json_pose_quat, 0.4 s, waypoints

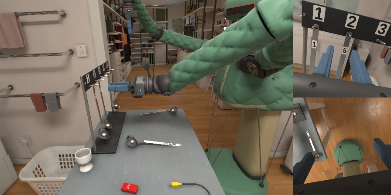R 739 -43 445, 0 0 -100, 0 -100 0, 110. L 777 439 235, 100 3 0, 3 -100 0, 31. Camera 636 1018 405, 2 -94 -35, -100 -1 -4
{"right": {"position": [0.739, -0.043, 0.445], "rotation": [0.001, 1.000, 0.000, -0.001], "gripper": 0.110}, "left": {"position": [0.777, 0.439, 0.235], "rotation": [0.010, -0.707, -0.009, -0.707], "gripper": 0.031}}

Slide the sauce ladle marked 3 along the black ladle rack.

{"right": {"position": [0.739, -0.044, 0.445], "rotation": [0.001, 1.000, 0.000, 0.000]}, "left": {"position": [0.779, 0.291, 0.242], "rotation": [0.007, -0.707, -0.006, -0.707]}}
